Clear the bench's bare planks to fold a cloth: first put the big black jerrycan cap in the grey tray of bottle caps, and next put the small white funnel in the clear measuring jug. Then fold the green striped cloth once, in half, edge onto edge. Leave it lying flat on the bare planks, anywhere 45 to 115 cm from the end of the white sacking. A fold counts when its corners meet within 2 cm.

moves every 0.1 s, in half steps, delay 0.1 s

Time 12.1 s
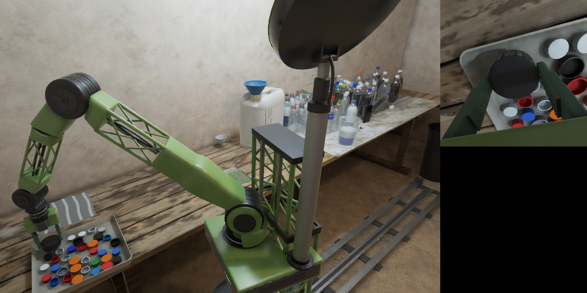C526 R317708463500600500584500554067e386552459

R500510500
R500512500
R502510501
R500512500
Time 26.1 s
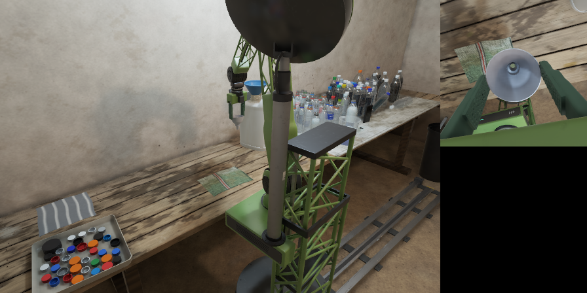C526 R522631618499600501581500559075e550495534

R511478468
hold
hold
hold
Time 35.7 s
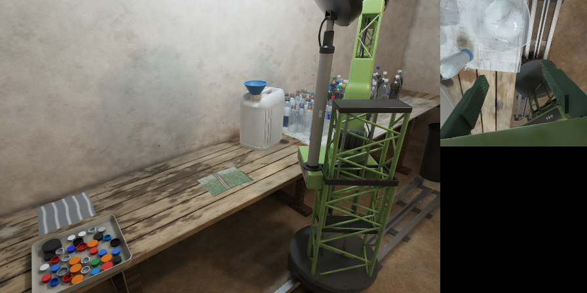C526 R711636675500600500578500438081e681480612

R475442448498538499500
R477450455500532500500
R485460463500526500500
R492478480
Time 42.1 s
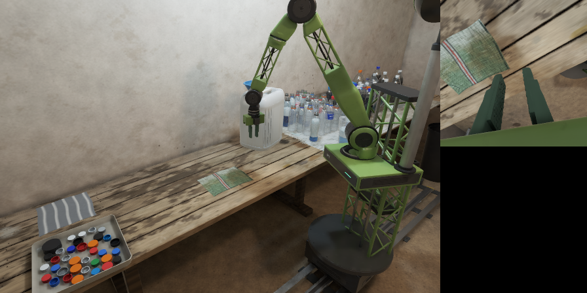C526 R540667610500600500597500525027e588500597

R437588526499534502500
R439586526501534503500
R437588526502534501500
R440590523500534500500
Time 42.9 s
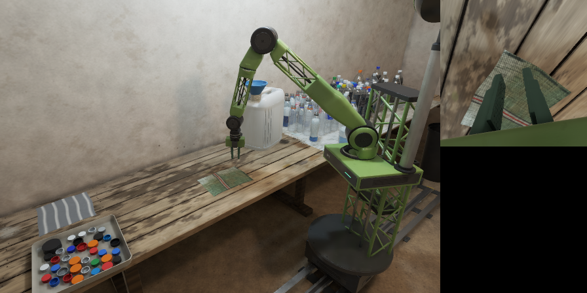C526 R516706620500600500598500481027e551533610

R491552503
R497526501
hold
hold
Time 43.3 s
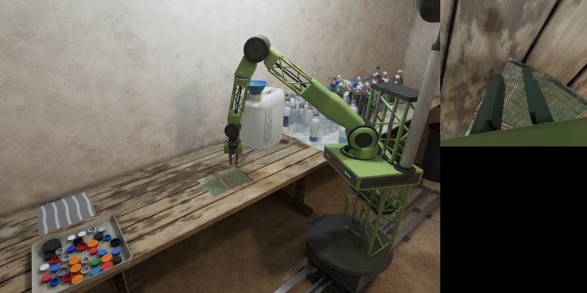C526 R515713620500600500598500478027e547539611

hold
R500516500
R500530500
R498536499498500499500
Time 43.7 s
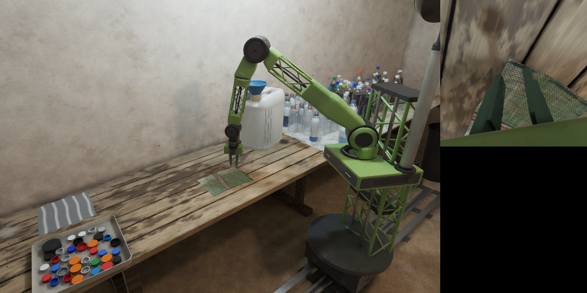C526 R515717620500600500598500478027e545542611

R501528498
R500516500
hold
hold
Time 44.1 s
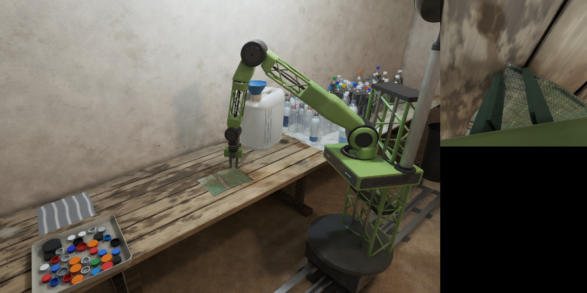C526 R515719620500600499598500478027e543544612

R500506500
R500506500500500500490
R500510500500500500490
R500512500500500500490
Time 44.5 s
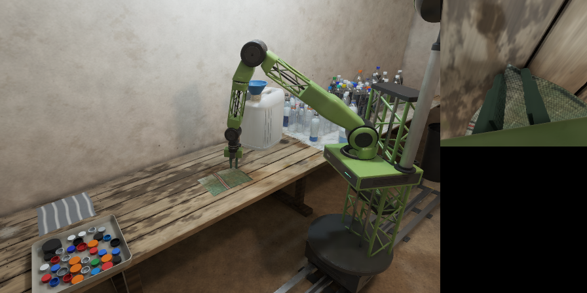C526 R515720620500600499598500478016e543545612

R500508500500500500492
R500508500500500500494
hold
R500504500500500500495
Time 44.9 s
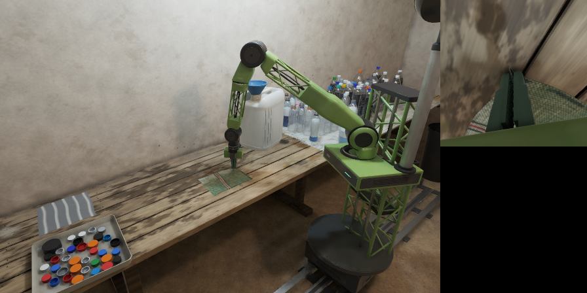C526 R515721620500600499598500479004e542545612

hold
hold
hold
R493490496500488500500
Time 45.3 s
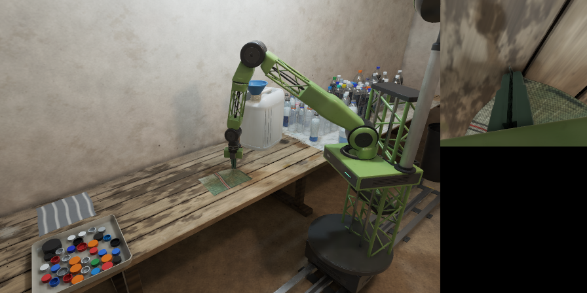C526 R515720620500600499598500479002e542545612

R487476489500474500500
R482468486502466501500
R476466482502464501500
R475468479500464500500
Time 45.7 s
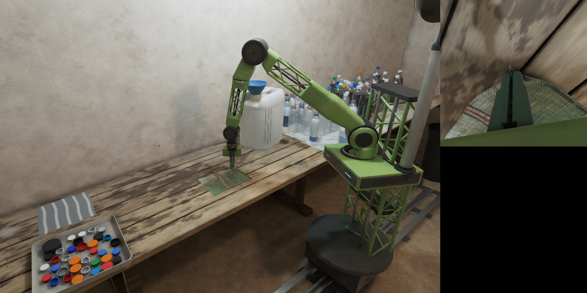C526 R511715617500600500600500501002e544541608

R475468479500464500500
R473470481500462500500
R469474479500462500500
R466480481500462500500
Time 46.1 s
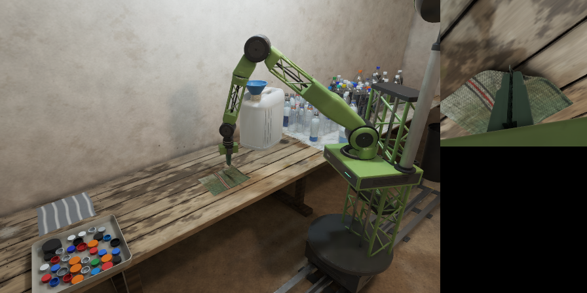C526 R504708612500600500595500532002e546537603

R464482480500464500500
R463484479500464500500
R463488479500462500500
R460492481499462502500
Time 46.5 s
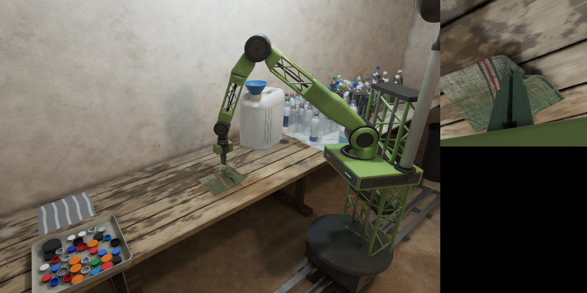C526 R496705608500600500582500557002e546537599

R462498481499464502500
R460502481500464500500
R461506479500462500500
R461510479500462500500
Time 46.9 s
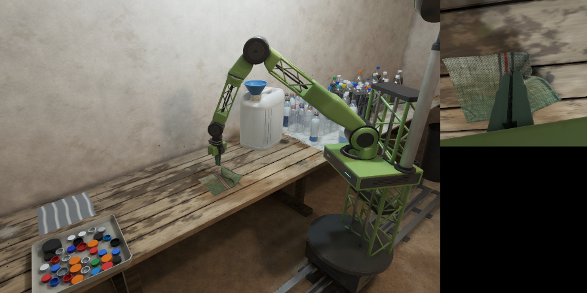C526 R487705603500600500563500577002e543540595

R462512481500464500500
R464518482500464500500
R466522483499464502500
R467526485499462502500
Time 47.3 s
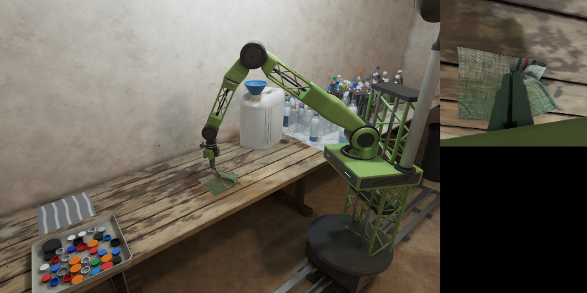C526 R481709600500600500543500590002e538545592

R467526485500462500500
R467532485500464500500
R470534484500468500500
R475536488500478500500
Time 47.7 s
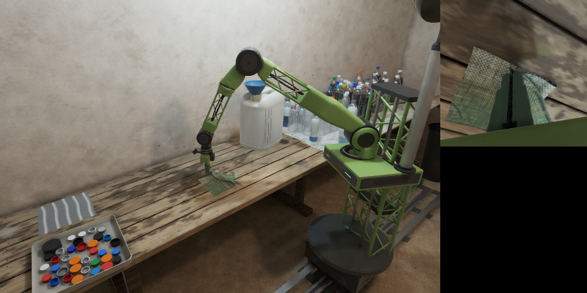C526 R473716596500600500516500599002e533553590

R480534489500490500500
R487520494
hold
hold
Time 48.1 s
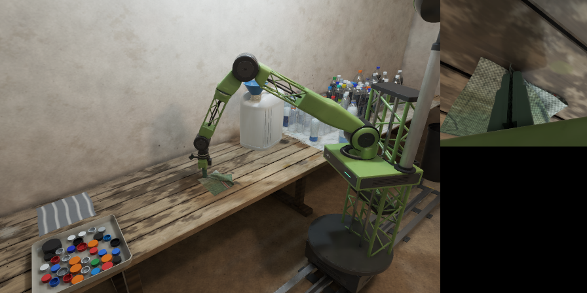C526 R471720595500600500514500599002e530557589

hold
R502502501500498500518
hold
hold
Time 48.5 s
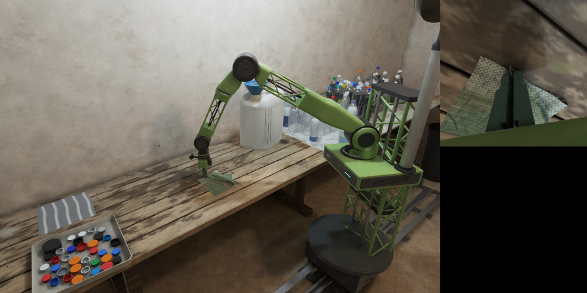C526 R471719595500600500513500599017e530557589

hold
R499500502
R502474501500502500500
R508448502502504501500
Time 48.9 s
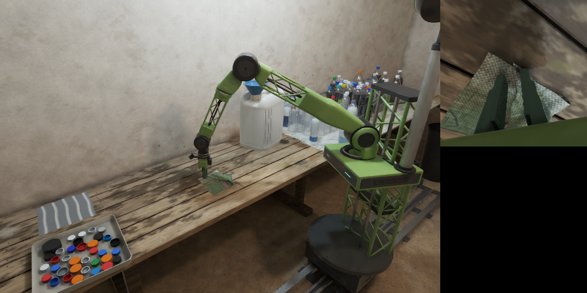C526 R471718595500600500513500599020e531555589

R536442505502514501500
R566458511500526500500
R585476515500534500500
R590486515500536500500
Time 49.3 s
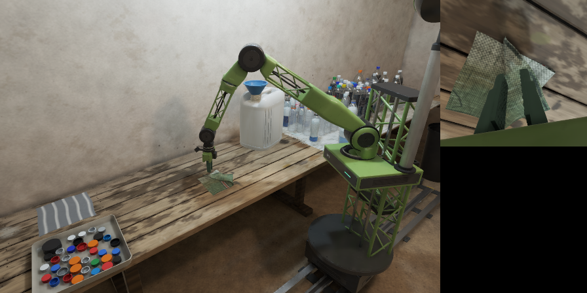C526 R483708598499600501530500595020e539544590

R590494515500538500500
R587500516499538497500
R578510513499534497500
R568522510501530498500
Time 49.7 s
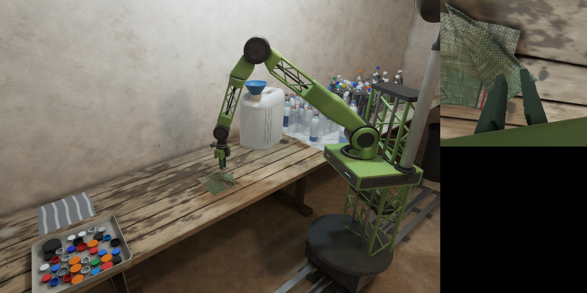C526 R503709601500600500557500582020e544537594

R552526508500524500500
R535522507500518500500
R518514504
hold
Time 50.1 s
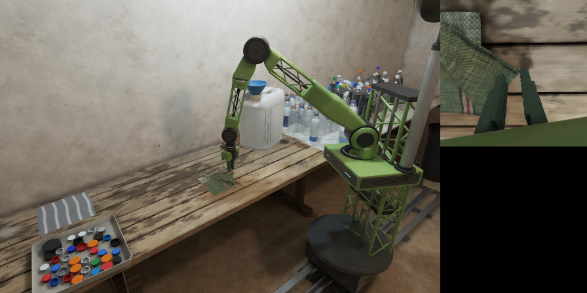C526 R510713602500600500566500576020e544539596

hold
R500500500
R500502500500500500507
R503510499
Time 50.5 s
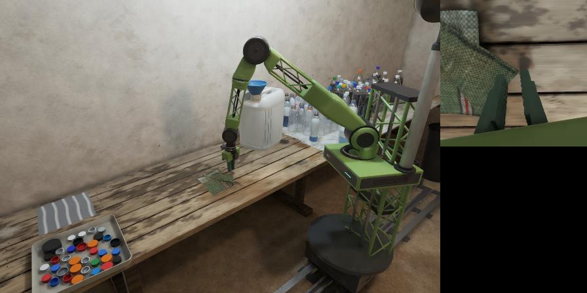C526 R510713602500600500565500576021e543539596

R505520497
R505524497
R503524497498500499500
R501522498
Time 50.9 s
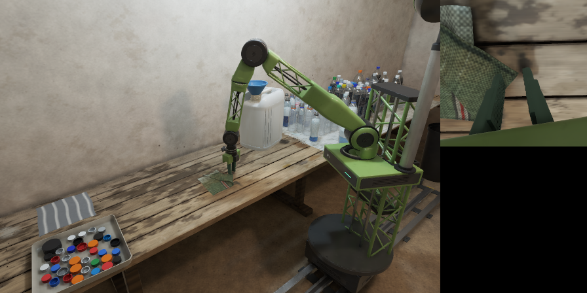C526 R511718601500600500565500576027e541542596

R500520500
R500512500
hold
hold
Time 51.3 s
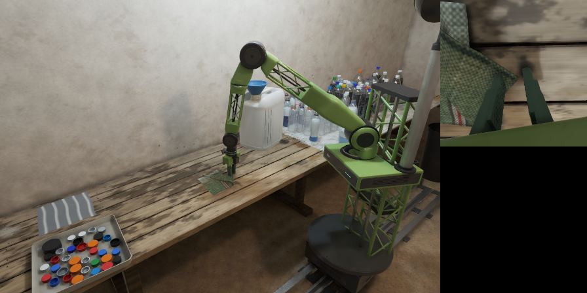C526 R511720601500600499566501576027e539544597

hold
R502508501501500498473
R502512501
hold
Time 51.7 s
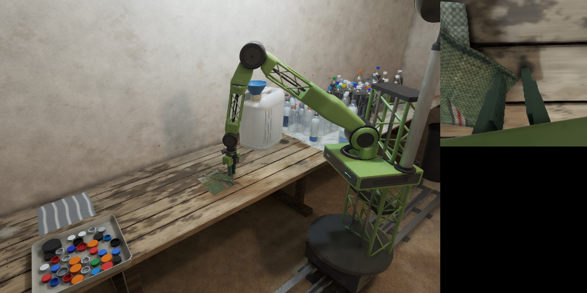C526 R511720601500600499566500576012e539545597

hold
hold
hold
R500504500
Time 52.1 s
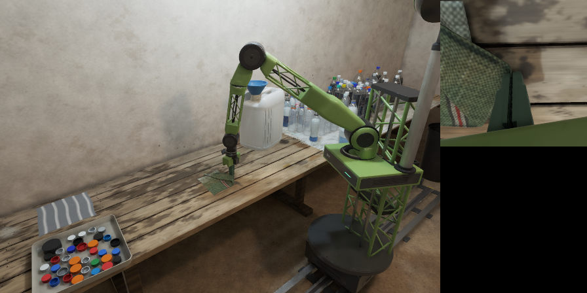C526 R511721601500600500565500576002e539545597

hold
hold
R491482489500494500500
R481458475500488500500
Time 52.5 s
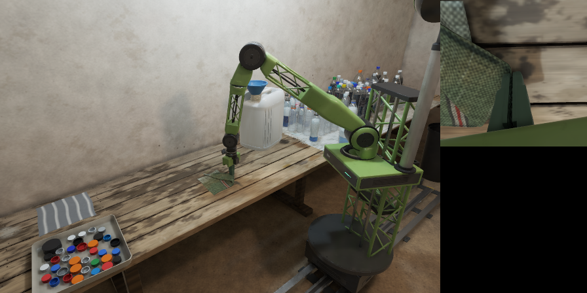C526 R510719600500600499564500577002e539544596

R470448463502486501500
R462452456500484500500
R457454450500484500500
R459454451500484500500
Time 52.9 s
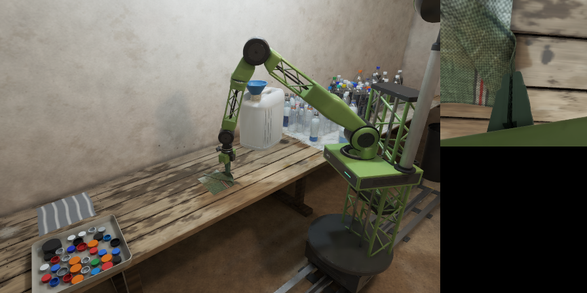C526 R503709591500600500555500583002e544537587

R461464445500484500500
R461474439499484502500
R463484433499482502500
R462494431500482500500
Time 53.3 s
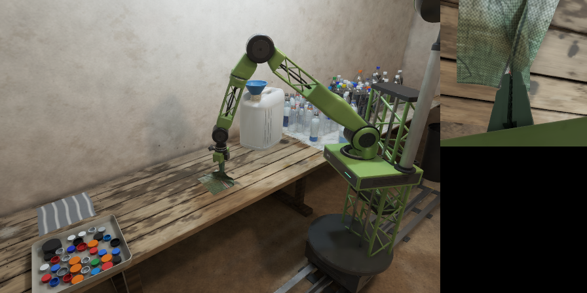C526 R493702577500600500543500590002e545535577

R463508431500484500500
R466516430500484500500
R475526433500484500500
R485536436500484500500
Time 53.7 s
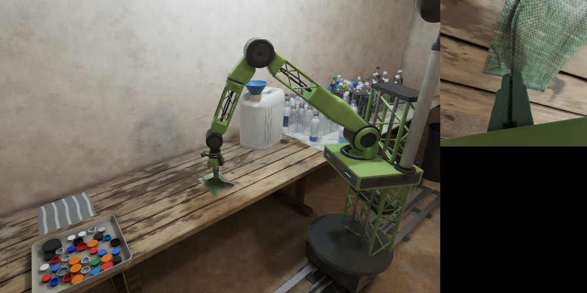C526 R487707562500600501532499595002e541540566

R488550446499484502500
R490558459499486502500
R493554475500490500500
R496538486
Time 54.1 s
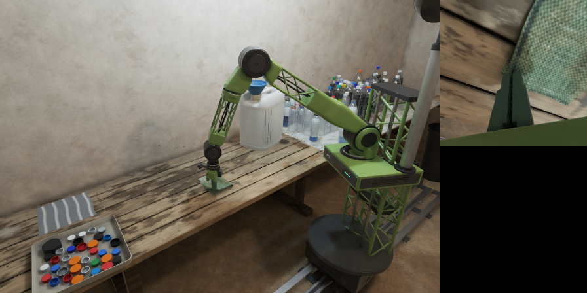C526 R485717554500600501524499597002e535549559

R498520493
R499508497
hold
hold
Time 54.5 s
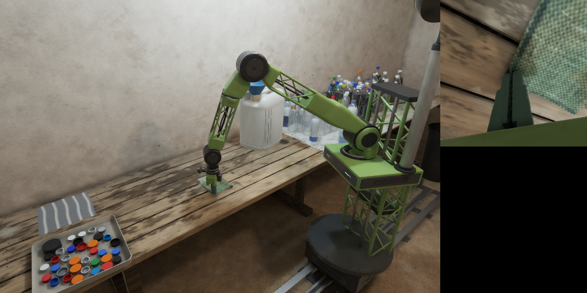C526 R485719553500600501523499597002e534551558

R502500501500500500520
hold
R500500500
hold
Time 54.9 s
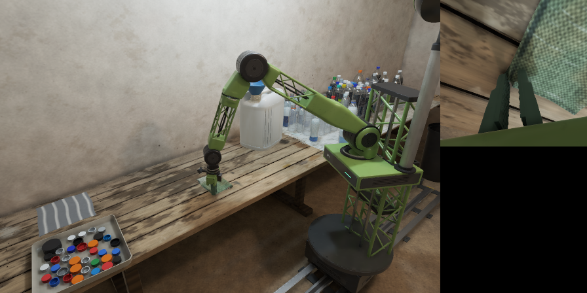C526 R485719554500600501523499597022e534551558

hold
hold
R496500486
R490498461498500499500
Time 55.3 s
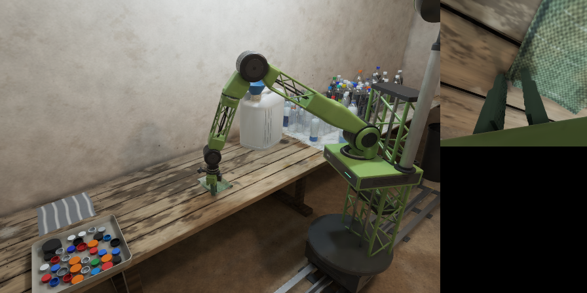C526 R485719553500600501523499597022e534551558

R486480451498494499500
R489448463498482499500
R495432496500472500500
R499442535500468500500
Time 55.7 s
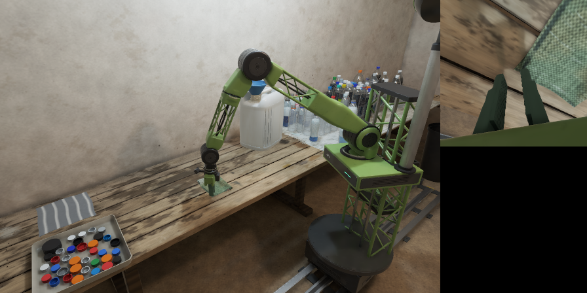C526 R483709547500600500509500600022e538546554

R500464570500466500500
R501476589500466500500
R504484596500466500500
R505492601500468500500
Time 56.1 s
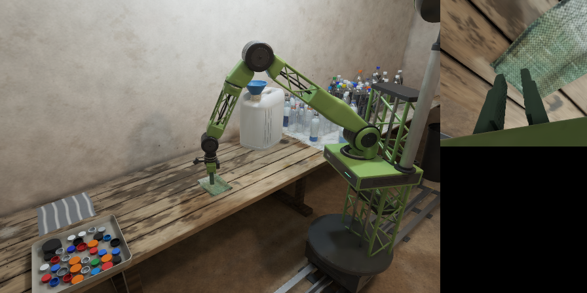C526 R483704563500600500486500599022e540541566

R508496599500468500500
R508502599500468500500
R510506594500468500500
R512510586500470500500
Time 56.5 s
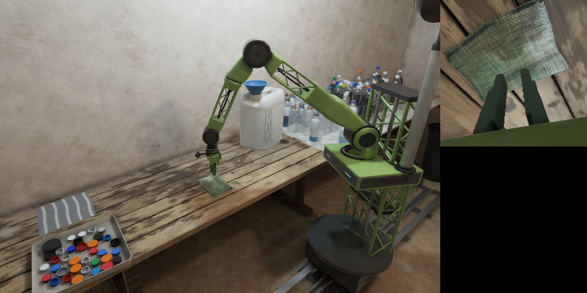C526 R485704584500600499463501593022e541540581

R511512569500476500500
R508510553500482500500
R504506533502490501500
R504502514502496501500
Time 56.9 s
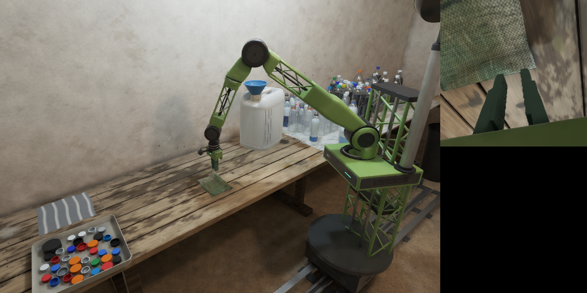C526 R487706596500600499450501587022e541541590

hold
hold
R498500499
hold
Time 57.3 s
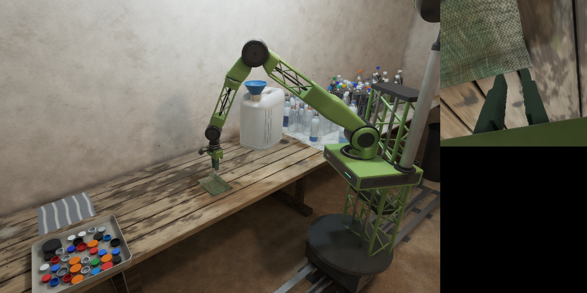C526 R487706597500600500450500586022e541541590

hold
R498500499
hold
hold
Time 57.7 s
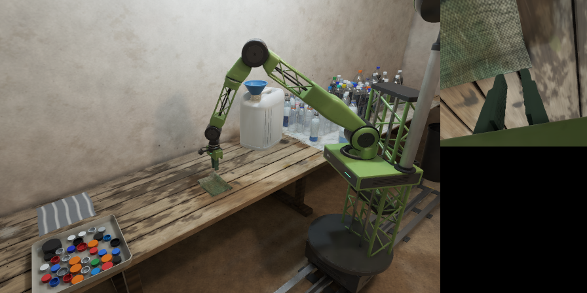C526 R486706596500600500450500587022e541541590

hold
R499518502
R500536506
R503546509
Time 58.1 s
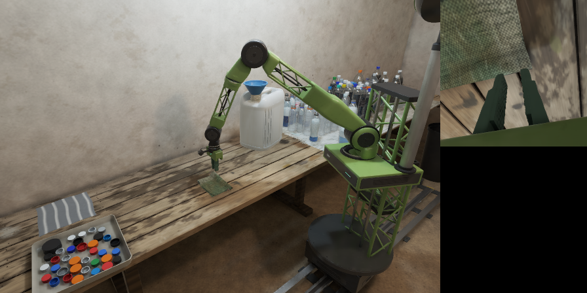C526 R486711597500600500450500587022e539544591

R508542509
R510536508
R512532508
R509516505
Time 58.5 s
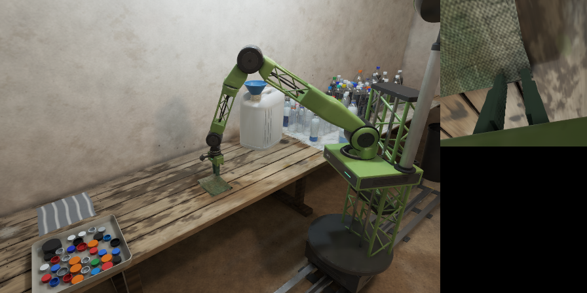C526 R489719599500600500450500587022e535549593

hold
hold
hold
R500478500
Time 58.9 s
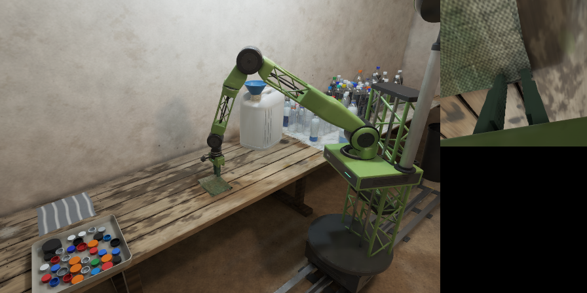C526 R489719599500600500450500587022e535550593

R501454498
R502432494
R504422487501500498500
R508414475
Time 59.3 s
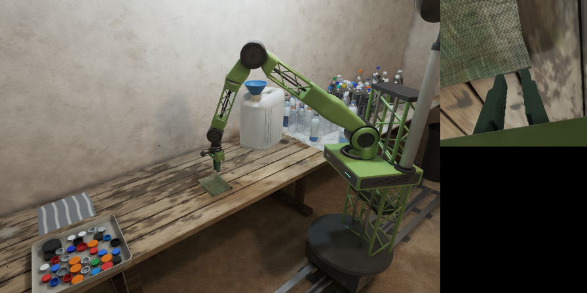C526 R489706598500600500450500587022e542540591

R511412466
R512416464
R511422468
R509438473
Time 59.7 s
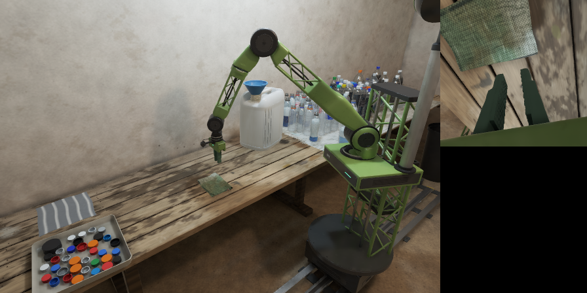C526 R492688590500600500450500587022e553526585

R506454481
R502476488
hold
R500502500
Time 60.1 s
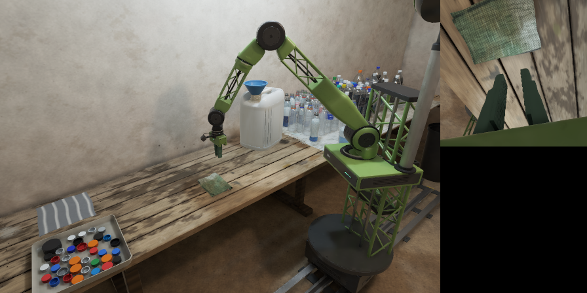C526 R492681588500600500450500587022e557522583

hold
hold
hold
hold
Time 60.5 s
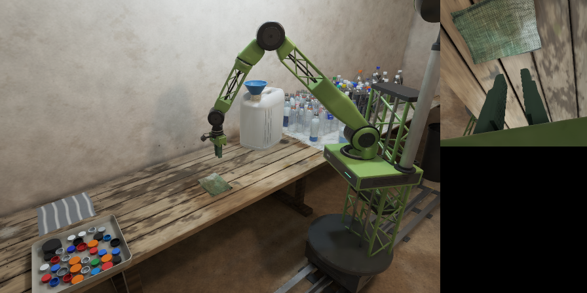C526 R492681588501600500450500587022e557522583

hold
hold
R499512485499512502514
R494526467497524501500
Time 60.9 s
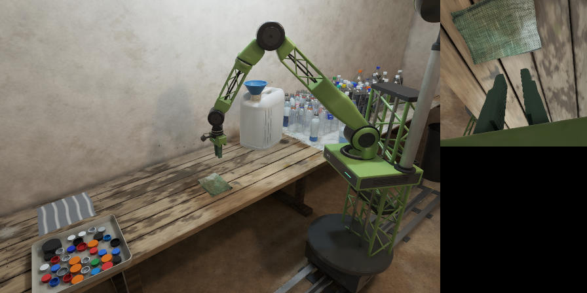C526 R492682587500600500453500588022e556523582

R491534457498532499500
R489534456498536499500
R490536453497536501500
R491538451497536501500
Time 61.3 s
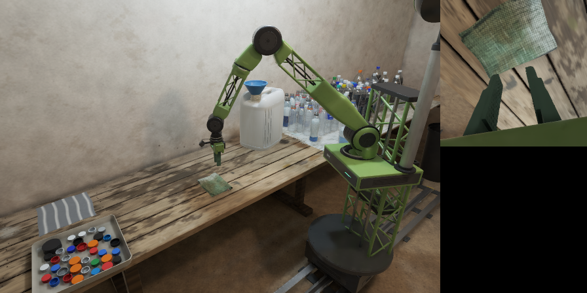C526 R490690577500600498477502597036e551528577

R492536453497536501500
R493536451497536501500
R490538453496538501500
R490538453496538499500
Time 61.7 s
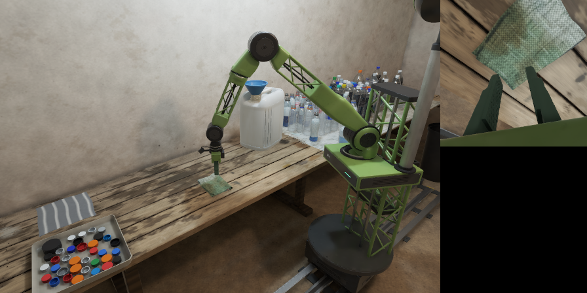C526 R488698566498600496504504600036e546534570

R491546455498536499500
R491554455498532499500
R495564469498522499500
R498570487498512499500
